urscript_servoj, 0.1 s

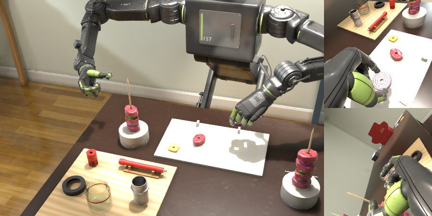R joints 80 81 -100 100 -141 -32 -41, 511 -284 212, 18 98 13, 98 -17 -6, 34, tips 16 13 109, 15 81 110, 7 43 74, -10 40 66, -21 39 60. L joints 77 66 -76 116 93 -52 22, 430 164 107, -20 -31 -93, -85 53 0, 20, tips 15 -22 124, 15 -71 125, 7 -43 66, -9 -41 59, -21 -40 53. Torso joints 287. Base. Camera 1465 360 917, -74 -34 -59, -38 92 -5
servoj([1.3937, 1.4145, -1.7516, 1.7453, -2.4557, -0.5669, -0.7104]) # right
rq_move(165) # right
set_thumb([0.016, 0.013, 0.109]) # right
set_index([0.015, 0.081, 0.110]) # right
set_middle([0.007, 0.043, 0.074]) # right
set_ring([-0.010, 0.040, 0.066]) # right
set_little([-0.021, 0.039, 0.060]) # right
servoj([1.3385, 1.1559, -1.3350, 2.0320, 1.6313, -0.9091, 0.3896]) # left
rq_move(201) # left
set_thumb([0.015, -0.022, 0.124]) # left
set_index([0.015, -0.071, 0.125]) # left
set_middle([0.007, -0.043, 0.066]) # left
set_ring([-0.009, -0.041, 0.059]) # left
set_little([-0.021, -0.040, 0.053]) # left
set_torso([0.287])
set_base([0.000, 0.000, 0.0000])

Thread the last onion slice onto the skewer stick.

servoj([1.3898, 1.4131, -1.7522, 1.7432, -2.4525, -0.5701, -0.7157]) # right
rq_move(166) # right
set_thumb([0.016, 0.014, 0.110]) # right
set_index([0.016, 0.080, 0.110]) # right
set_middle([0.007, 0.044, 0.074]) # right
set_ring([-0.010, 0.040, 0.065]) # right
set_little([-0.021, 0.039, 0.059]) # right
servoj([1.4162, 1.0181, -1.3425, 1.9894, 1.5827, -0.9585, 0.5206]) # left
rq_move(241) # left
set_thumb([0.016, -0.028, 0.123]) # left
set_index([0.016, -0.065, 0.124]) # left
set_middle([0.007, -0.044, 0.065]) # left
set_ring([-0.010, -0.041, 0.059]) # left
set_little([-0.021, -0.041, 0.052]) # left
set_torso([0.288])
set_base([0.000, 0.000, 0.0003])
